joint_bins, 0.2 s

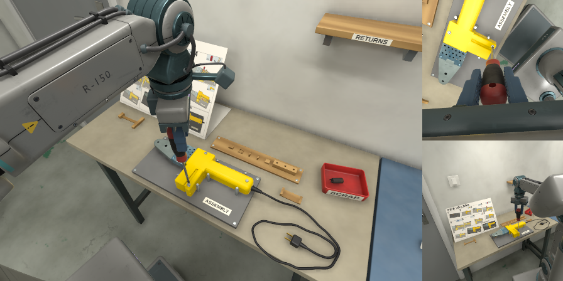R joints 11 -9 20 95 3 94 -125, 380 69 228, -1 0 -100, -73 -69 1, 31. Torso joints 252. Camera 192 -193 567, 49 46 -74, 67 -74 -3

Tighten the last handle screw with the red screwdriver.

130 128 130 129 129 128 153 50 128
